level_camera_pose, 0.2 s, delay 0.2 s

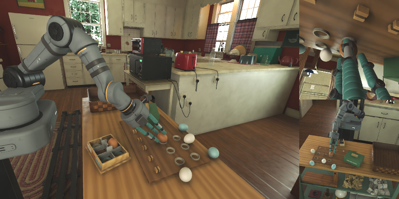R 55 378 568, 61 74 27, -79 59 17, 39. Base. Camera 434, 1 35 94, 100 -4 0
R514594392561574527421559517039 B500500500

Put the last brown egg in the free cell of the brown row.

R514595392562574527421559517039
